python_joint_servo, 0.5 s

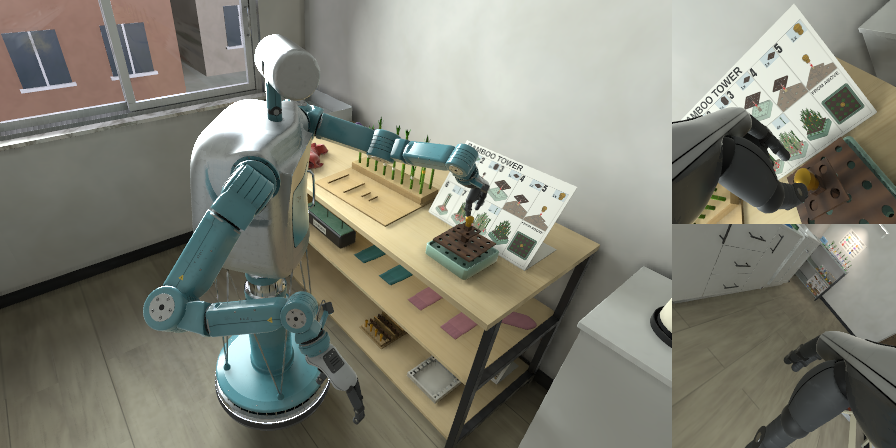R joints -30 42 35 129 29 -74 41, 323 -502 58, -1 -1 -100, 82 -58 0, 96, tips 15 -12 123, 21 106 124, 4 106 125. L joints 83 -2 -56 51 17 -105 85, 653 103 194, 1 0 -100, -63 -78 0, 20, tips 15 -22 124, 15 -71 125, 6 -43 74. Torso joints 296. Base. Camera 372 -1024 879, -10 81 -57, 99 14 2
right.servo_j([-0.531, 0.726, 0.614, 2.251, 0.507, -1.293, 0.713])
right.gripper.move(0.096)
right.move_thumb(0.015, -0.012, 0.123)
right.move_index(0.021, 0.106, 0.124)
right.move_middle(0.004, 0.106, 0.125)
left.servo_j([1.441, -0.043, -0.979, 0.891, 0.293, -1.833, 1.481])
left.gripper.move(0.020)
left.move_thumb(0.015, -0.022, 0.124)
left.move_index(0.015, -0.071, 0.125)
left.move_middle(0.006, -0.043, 0.074)
torso.move(0.296)
base.move(0.000, 0.000, 0.000)

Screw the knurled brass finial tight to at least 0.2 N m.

right.servo_j([-0.531, 0.727, 0.617, 2.254, 0.509, -1.296, 0.713])
left.servo_j([1.483, -0.020, -1.029, 0.849, 0.362, -1.793, 1.476])
left.gripper.move(0.015)
left.move_thumb(0.015, -0.026, 0.124)
left.move_index(0.015, -0.067, 0.125)
left.move_middle(0.006, -0.044, 0.074)
torso.move(0.295)
